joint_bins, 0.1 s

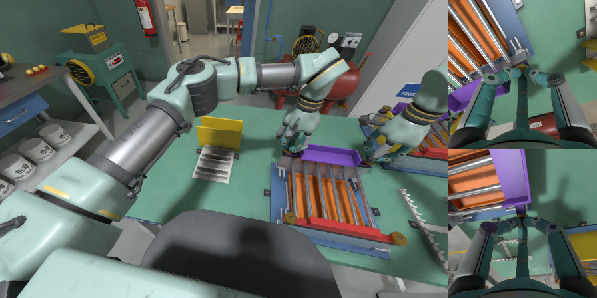R joints 115 56 -118 95 -107 99 -134, 501 -375 940, 0 0 -100, 75 -66 0, 7, tips 0 -12 146, 9 5 146, -10 6 146. L joints 96 -8 -90 67 -120 112 131, 501 -127 940, 0 0 -100, -4 100 0, 7, tips 0 11 146, 10 -5 146, -10 -5 146. Torso joints 303. Base. Camera 103 13 1335, 65 13 -75, 19 -98 0

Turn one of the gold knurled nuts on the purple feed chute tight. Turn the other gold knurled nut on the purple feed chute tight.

125 128 132 127 125 130 173 13 128 128 128 128 128 128 128 128 128 131 128 124 128 134 123 85 12 128 128 128 128 128 128 128 128 128 128 128 128 128
